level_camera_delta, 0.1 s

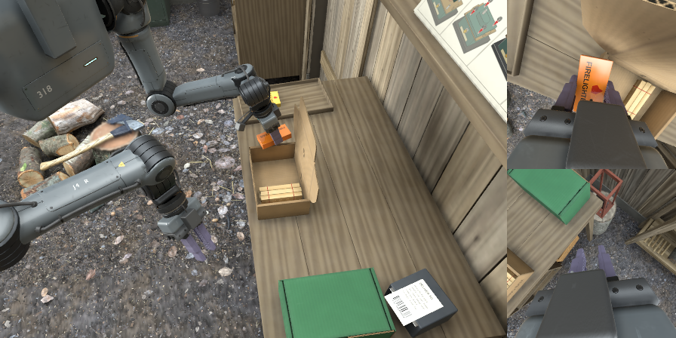R -150 776 414, 43 81 -40, -56 -11 -82, 26. L 30 869 886, 29 95 11, 38 -1 -92, 51. Base. Camera 989, -3 76 65, 100 5 0

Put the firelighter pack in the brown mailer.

R500500500500500500500 L504509455499519507498 B500500500
